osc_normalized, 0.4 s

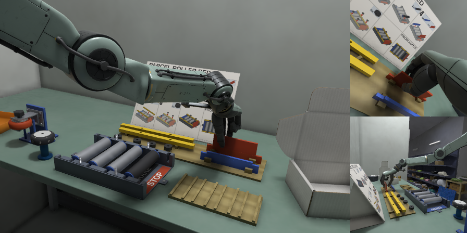R 847 -255 887, 15 -9 -98, 98 11 14, 21, tips 20 35 149, 30 76 150, 8 75 150, -13 48 80. Camera 15 -529 1283, 81 46 -35, 51 -86 6

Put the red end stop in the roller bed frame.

[0.000, 0.000, 0.000, 0.000, 0.000, 0.000, 0.88, 0.001, 0.029, 0.002, 0.000, -0.038, 0.001, 0.000, -0.038, 0.003, 0.000, 0.000, 0.000]
